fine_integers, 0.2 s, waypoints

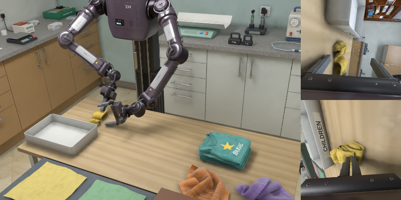R 402 -30 39, 71 -1 -71, -71 2 -71, 5. L 498 50 71, 22 -94 -26, 5 -25 97, 108. Base. Camera 1709 1064 985, -76 -45 -47, -48 88 -5
40235,-3036,3938,-17449,17822,-7347,545,49793,4959,7138,18244,2009,1622,10822,0,0,0

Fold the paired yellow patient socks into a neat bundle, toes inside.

40224,-2998,3054,-17345,17824,-7423,773,49876,4293,6780,18334,2035,1617,10822,8,2,1
